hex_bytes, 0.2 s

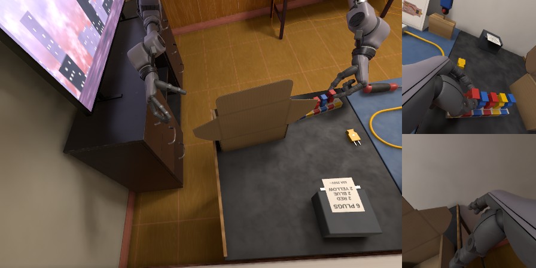R -196 516 454, 77 53 -37, -41 -3 -91, 96, tips 15 -12 123, 26 105 124, 5 106 125, -16 106 122, -40 102 103. L 351 631 510, -79 57 -20, -36 -18 92, 5, tips 15 -32 124, 22 -61 125, 5 -45 63, -12 -43 55, -28 -40 51. Base. Camera 700, -17 83 53, 98 20 0

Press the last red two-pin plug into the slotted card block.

8008008008008008000008008008008008008008008008008008008008008008007CC8018247FC803814FFF800800800800800800800800800800800800800800800800800800
